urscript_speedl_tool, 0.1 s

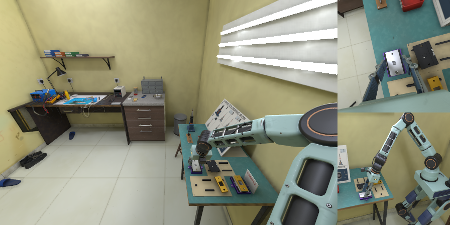R 167 609 529, 1 93 38, 100 -1 0, 55. Base. Camera 1453, 0 45 89, 100 0 0

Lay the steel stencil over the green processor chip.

speedl(in_tool([-0.004, 0.002, -0.013, 0.00, 0.00, 0.00]), a=5)
rq_move(153)
set_base([0.000, 0.000, 0.00])
